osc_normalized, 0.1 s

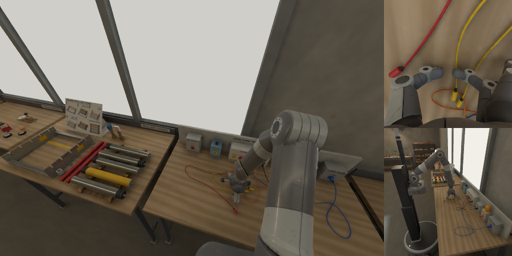R 507 9 6, 3 0 -100, 100 5 3, 17, tips 0 -21 158, 30 125 157, 0 19 160, -30 122 159. Base. Camera 23 175 899, 75 17 -64, 22 -98 0

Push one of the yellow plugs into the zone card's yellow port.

[-0.024, 0.033, 0.002, 0.000, 0.000, 0.000, 0.78, 0.000, 0.000, 0.000, 0.000, 0.000, 0.000, 0.000, 0.000, 0.000, 0.000, 0.000, 0.000, 0.000, 0.000, 0.000]
